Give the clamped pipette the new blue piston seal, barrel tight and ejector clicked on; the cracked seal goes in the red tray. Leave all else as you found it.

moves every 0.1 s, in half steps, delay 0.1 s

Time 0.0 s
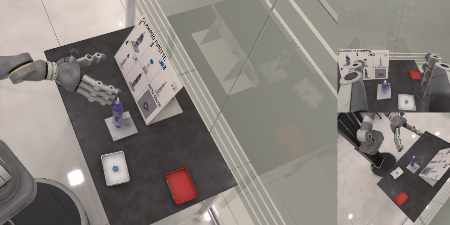C561 R481767432589540522528490405152t500408676i530590678m500590678r470590678e326768418

hold
Ri500503499r500503499
Ri500513494r500513494
Ri500520490r500520490
Ri500528482r500528482
Ri500522485r500522485
Ri500515489r500515489
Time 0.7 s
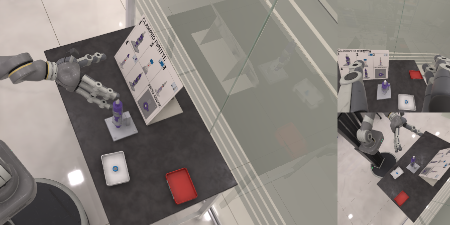C561 R481767432589540522528490405152t500407676i530613666m500590678r470613666e326768418

Ri500508494r500508494
hold
hold
R500496500
R500484500e500484500
R500468500e500466500
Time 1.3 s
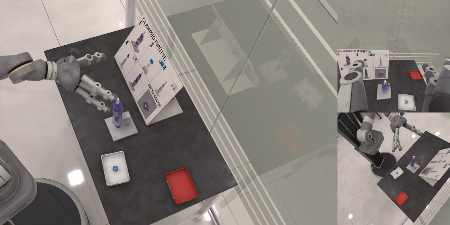C561 R481766432589540522528490405152t500407676i530625657m500590678r470625657e326768418

R500456498e500456500
R500448498e502454500
R500448500e502454500
R500456500e500456500
R502458500e500456500
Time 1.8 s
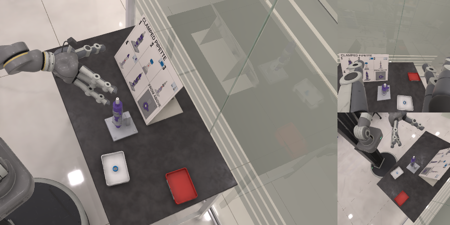C561 R481753432589540522528490405152t500407676i530625657m500590678r470625657e326757418

R500460500e500458500
R500460500e500458500
R500464500e498460500
R500476500e498470500
hold
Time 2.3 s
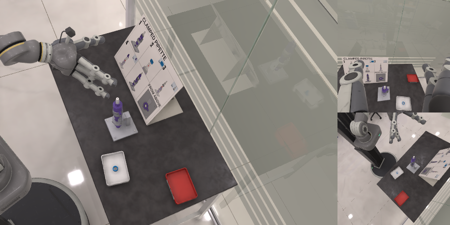C561 R481742432589540522528490405152t500407676i530625657m500590678r470625657e326745418

hold
hold
hold
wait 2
R502500498
R507502497
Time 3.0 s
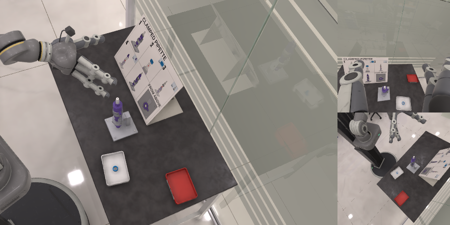C561 R481742432589540522528490405152t500407676i530625657m500590678r470625657e326744418

R511506496500502502500
R515508494498502502500e510484502
R519510493498502502500e510480502
R522514489498502502500e514480502
R526516488498502502500e517478505
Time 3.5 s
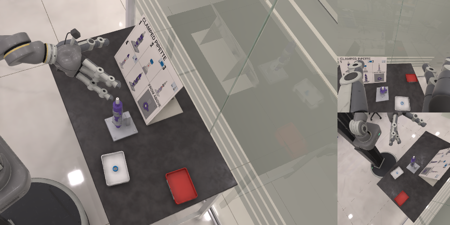C561 R485744430589541520527489404152t500407676i530625657m500590678r470625657e328740418

R528518486497504504500e521474505
R533522485495504503500e526470504
R535524483495504503500e528468504
R537526482495504503500e532464503
R538530480495504503500e534460501
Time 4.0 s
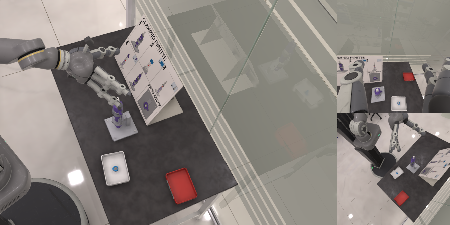C561 R494750426588545515524486404152t500407676i530625657m500590678r470625657e335733420

R538532478495504503500e536460500
R540534478495504505500e541458498
R540536476495504505500e545456497
R538536478495504505500e546454493
R536536477495504505500e546454489
